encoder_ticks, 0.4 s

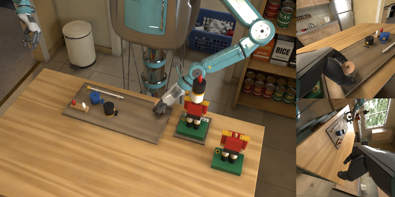R joints 99 99 -120 107 127 -31 -110, 391 -448 1091, 56 -13 -82, 24 97 0, 18, tips 15 24 125, 15 70 125, 7 43 74. L joints 40 61 -84 111 20 -24 81, 374 179 946, -8 -45 -89, -99 17 0, 59, tips 15 -10 125, 21 -83 126, 4 -84 125. Torso joints 481. Base. Camera 1231 488 1972, -62 -27 -73, -39 92 -1
3172,3174,683,3266,3497,1695,793,18,15,24,125,15,70,125,7,43,74,2507,2743,1095,3310,2274,1779,2972,59,15,-10,125,21,-83,126,4,-84,125,481,0,0,2048

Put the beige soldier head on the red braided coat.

3172,3174,683,3266,3498,1695,792,18,15,23,125,15,70,125,6,44,73,2487,2727,1104,3288,2254,1786,2978,56,15,-12,125,21,-81,126,4,-81,125,481,0,0,2048
